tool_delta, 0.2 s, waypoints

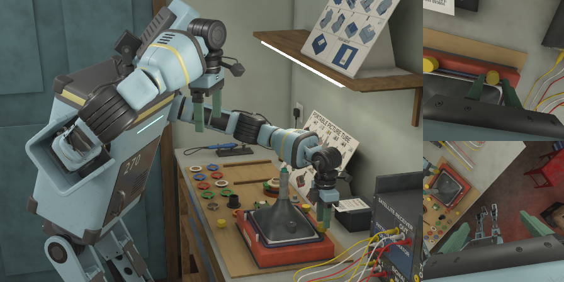R -14 399 1251, 0 100 0, -34 0 -94, 110. L 338 824 1505, 0 100 -1, 21 -1 -98, 38. Base. Camera 926, -1 34 94, 100 2 0

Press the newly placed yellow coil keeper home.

R500500501 L499500511
